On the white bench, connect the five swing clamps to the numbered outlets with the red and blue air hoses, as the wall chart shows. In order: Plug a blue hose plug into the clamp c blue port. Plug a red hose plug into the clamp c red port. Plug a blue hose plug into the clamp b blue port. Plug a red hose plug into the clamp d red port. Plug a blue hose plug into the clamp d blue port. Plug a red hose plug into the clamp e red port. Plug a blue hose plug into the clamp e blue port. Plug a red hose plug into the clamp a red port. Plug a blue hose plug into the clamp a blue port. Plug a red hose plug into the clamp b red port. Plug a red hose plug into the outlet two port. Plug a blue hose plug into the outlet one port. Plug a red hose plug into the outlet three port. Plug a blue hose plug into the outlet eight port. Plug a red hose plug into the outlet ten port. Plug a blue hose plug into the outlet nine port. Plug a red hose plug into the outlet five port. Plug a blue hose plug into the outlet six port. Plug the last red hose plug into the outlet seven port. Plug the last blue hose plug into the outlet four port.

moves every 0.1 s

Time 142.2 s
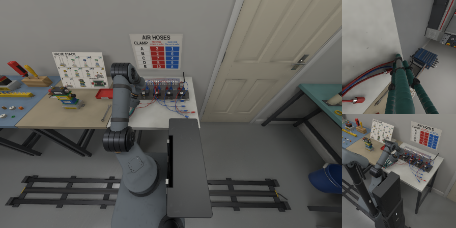C552 R413668366452570447541465416022e447572365 E411552

R499503500500500499490
R500502499500500500484
R500501499
hold
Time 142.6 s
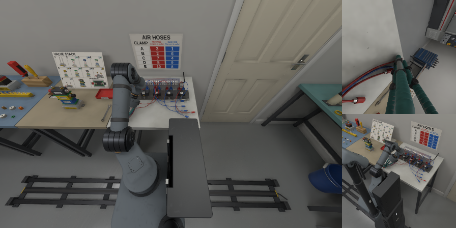C552 R413668366453571448541465416015e447572365 E411552

hold
hold
R500491499
R500479501501499500500
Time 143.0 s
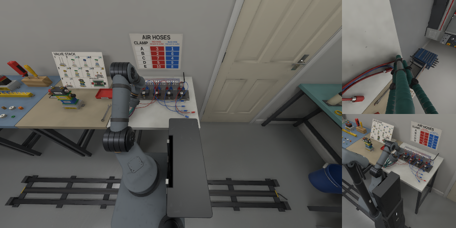C552 R413665366453571448541465416015e447571364 E411552

R502467510506498498500
R505462521511496495500
R508462534518493492500
R511464545524490491500
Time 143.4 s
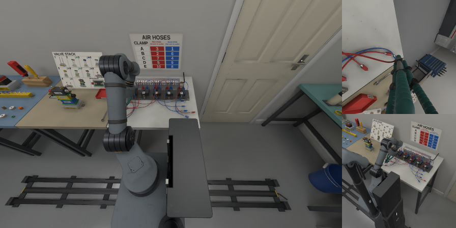C552 R416649377463585461545480413015e445560355 E411552

R512466552527489490500
R513469554528490489500
R513473555528490489500
R513477557529490489500
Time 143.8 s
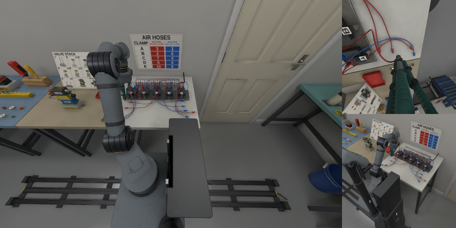C552 R422636401482598495558507419015e442553347 E411552

R514481560529490489500
R515485561529490489500
R516489562529490489500
R516493563530490489500
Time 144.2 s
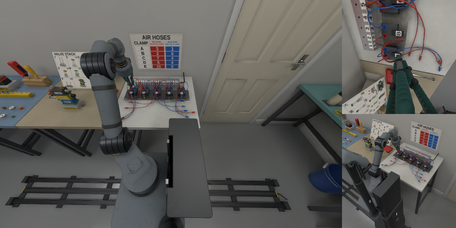C552 R429630427496594534572527436015e439552344 E411552

R516497564530490489500
R516501563529490490500
R515507563525491491500
R515512560521493493500
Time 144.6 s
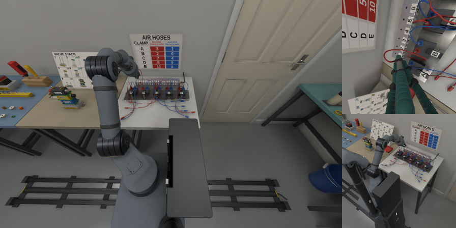C552 R435631454501575567584535459015e438556347 E411552

R512518549513496496500
R509523536
R504522521
R502519510
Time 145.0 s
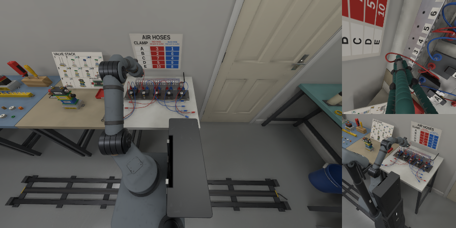C552 R439640467501569572586536463015e440567358 E411552

R500512503
hold
hold
hold
R500502500
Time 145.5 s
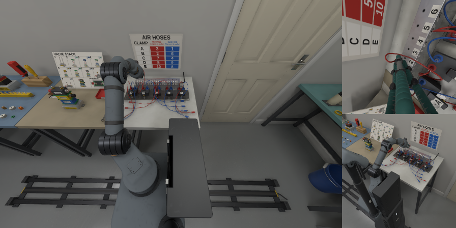C552 R439642468501569572586537464015e440569360 E411552

R500504500
R501505500
R501506500
R500506500
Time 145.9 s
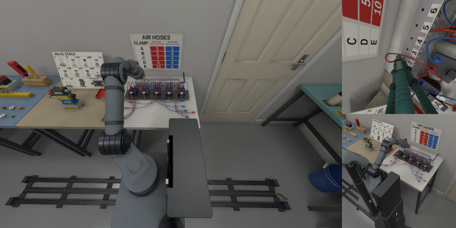C552 R439644468501569572586537464015e440570360 E411552

R500505500
R500505500
R501506500
R500506500
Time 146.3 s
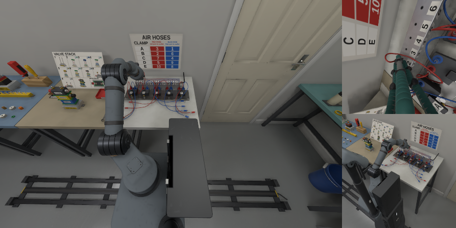C552 R439646468501569572586537464015e440571361 E411552

R500508499
R500509499
R500511499
R500513499
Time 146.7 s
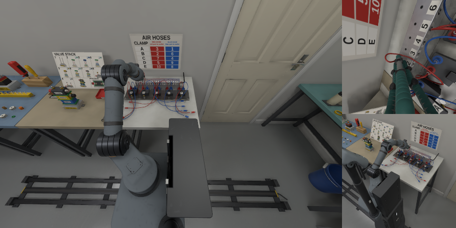C552 R439647468501568574586537465015e439572361 E411552

R500514499
R500516499
R500518499
R500520499
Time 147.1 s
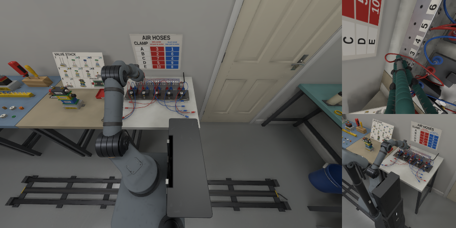C552 R439647469501567575586538465015e439572361 E411552

R500522499
R500521499
R500523498
R500526498
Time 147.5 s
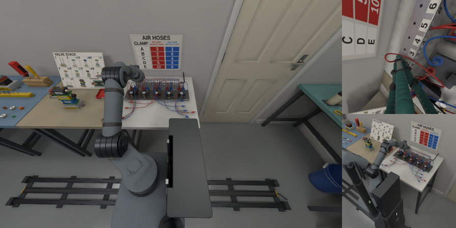C552 R439648469501566575586538466015e438574362 E411552

R499503503499500500500
hold
hold
hold
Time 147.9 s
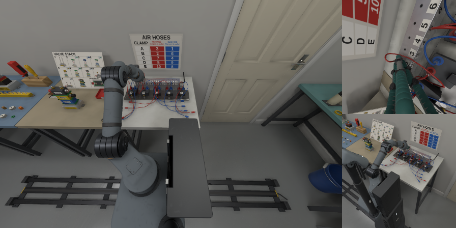C552 R439648468501566575586538465015e438573360 E411552

hold
hold
R499502502
R499500502
hold
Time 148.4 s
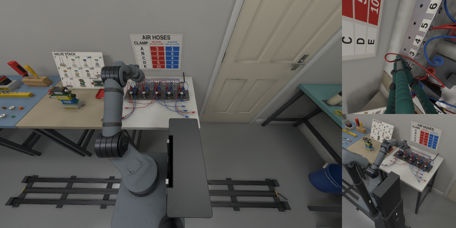C552 R439648468501567575586538465015e439573360 E411552

hold
R500500501500500500510
R500499501500500500506
hold
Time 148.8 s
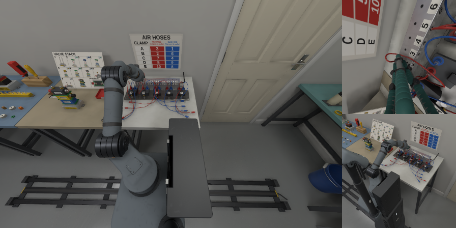C552 R439648468501567575586538465021e439573360 E411552

R500501500
hold
hold
hold
hold
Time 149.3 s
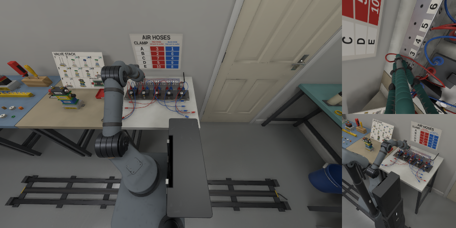C552 R439648468501567575586538465021e439573360 E411552

R500498497
R500495494
R499491491
R499488488
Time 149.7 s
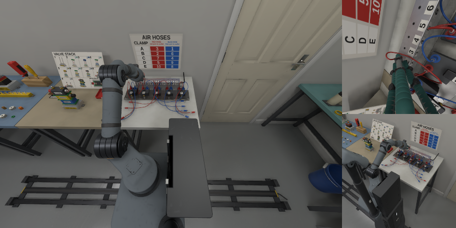C552 R439645465501566575586538465022e438570358 E411552

R499483481499501501500
R498479474496503503500
R494479465488507508500
R491481459481512512500
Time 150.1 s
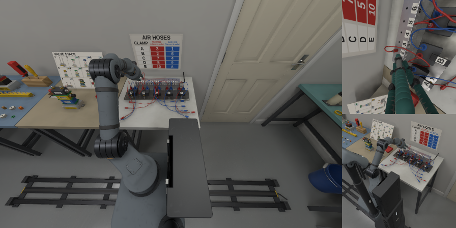C552 R437637452501574567579540455022e438560350 E411552

R488485457477514515500
R486489455476514516500
R487494455476514516500
R488498455476514516500
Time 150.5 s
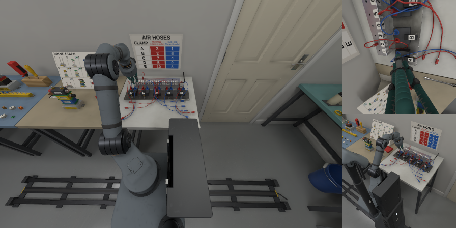C552 R431632433493592539558536427022e440554346 E411552

R488502456476514516500
R488506456476514516500
R489508456476514516500
R490510457475514516500
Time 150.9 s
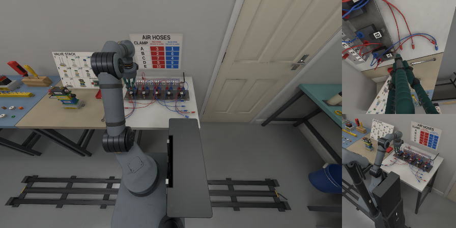C552 R426635414475596511533519408022e445553348 E411552

R490513458475514516500
R490516459476515516500
R489519460476515516500
R488521461476514516500
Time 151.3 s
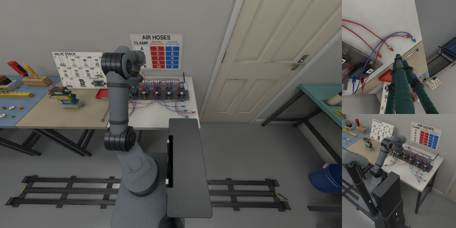C552 R422642397453587486511490401022e451556352 E411552

R487525464476514516500
R486528465478513515500
R486528468486509510500
R486526473494504504500
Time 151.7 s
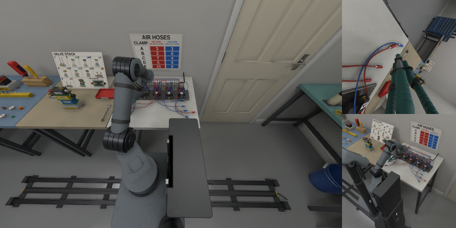C552 R415654382435571475499466406022e456562357 E411552

R488521480
R492515487
R497507494
R500502498
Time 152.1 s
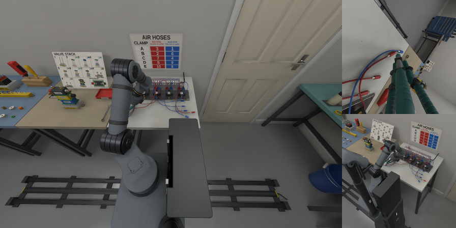C552 R413659378434571474499465406022e454564357 E411552

hold
hold
R493503494500505500500
R487506488500511501500
R485507484500514501500
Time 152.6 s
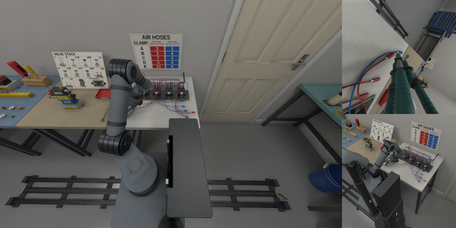C552 R410661375432571479492465407022e452563354 E411552

R486508486500513500500
R485511490500508499500
R485513495
R490513498
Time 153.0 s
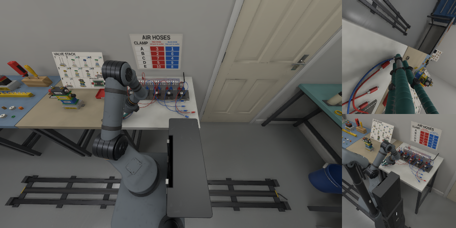C552 R403665371430571488480465408022e449562350 E411552

R496510500500500500500
R499505500
hold
hold
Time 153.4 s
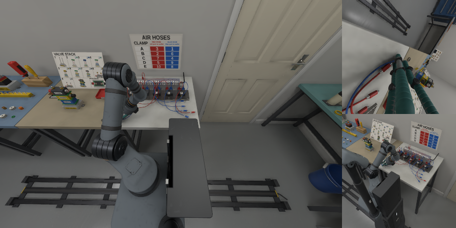C552 R402668371430570488480465408022e448564351 E411552

R500502500500500500490
R500502500500500500490
R500502500500500499490
hold
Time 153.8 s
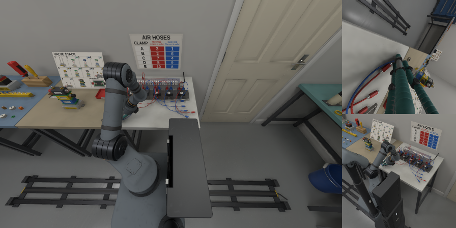C552 R402668371430570488480465409022e448564351 E411552

hold
hold
R500502501500500500481
hold
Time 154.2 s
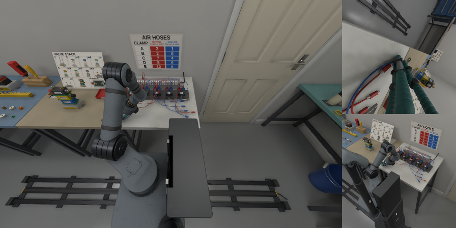C552 R402668370430571488480465409015e448564351 E411552

hold
hold
hold
hold
R499490500
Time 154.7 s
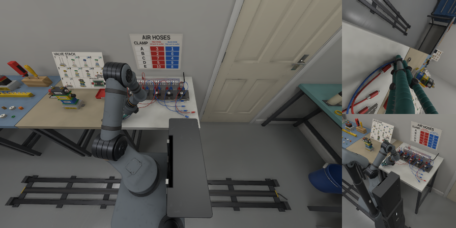C552 R402668370430571488480465409015e448564351 E411552

R500478502501499499500
R502468509505496496500
R505464518509492492500
R507465530514487488500
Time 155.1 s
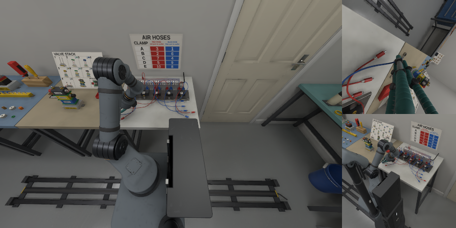C552 R403655374436576490483473405015e445555343 E411552

R509468539518484485500
R510470542520483483500
R511472544521484483500
R511475545521484483500
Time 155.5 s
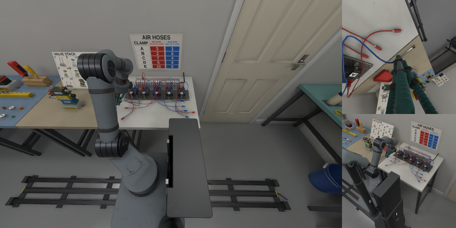C552 R408642392458591500505503400015e440550338 E411552

R512478546521483483500
R513481547522483483500
R513483549522484483500
R513486549521484483500
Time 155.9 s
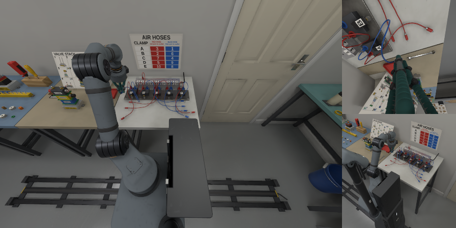C552 R413633412480595522533528410015e436550339 E411552

R514490550521483482500
R515494551522483482500
R515496552522483483500
R516499552522483483500
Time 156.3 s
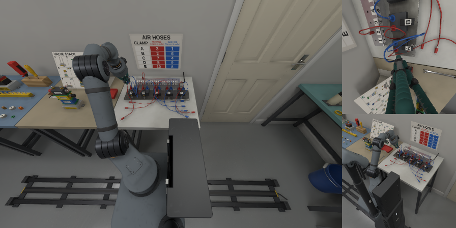C552 R420630434496588547563539433015e433553342 E411552

R516502553521483483500
R516507554520485484500
R515512554517488487500
R513519545510492492500
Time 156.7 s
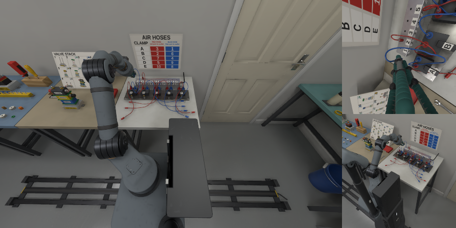C552 R426632458502572569584537460015e433561350 E411552

R510524534
R506523521
R503520510
R501512502
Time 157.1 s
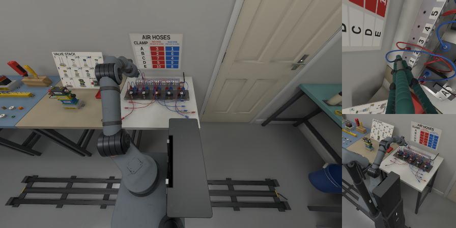C552 R429641468501570572586536464015e434570359 E411552

hold
hold
hold
hold
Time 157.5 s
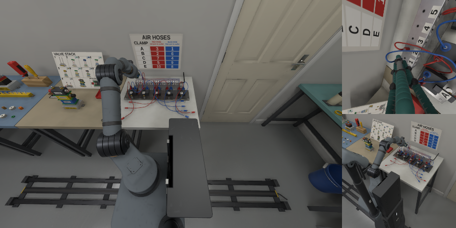C552 R429642468501570572586536464015e434571359 E411552

R500503500
R500505500500500501500
R500506500
R501506500
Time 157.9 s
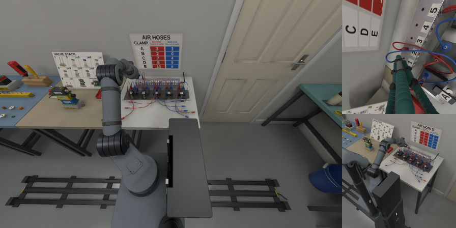C552 R429644468501570572586536464015e434571360 E411552

R500505500
R500505500
R500506500
R500506500
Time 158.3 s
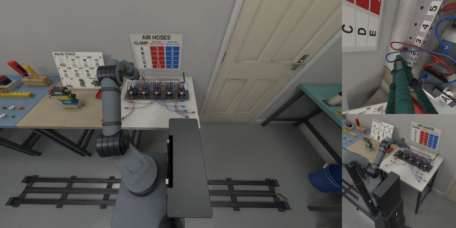C552 R429646468501569572586537464015e434573360 E411552

R500507499
R500508499500500500500
R500510499
R500512499
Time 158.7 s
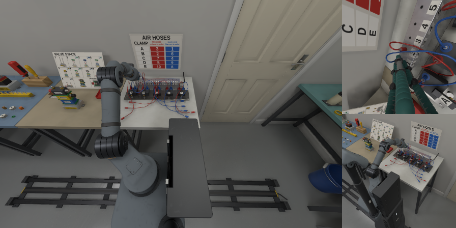C552 R429647468501568573586537465015e434574360 E411552

R500513499
R500515499
R500517499
R500519499
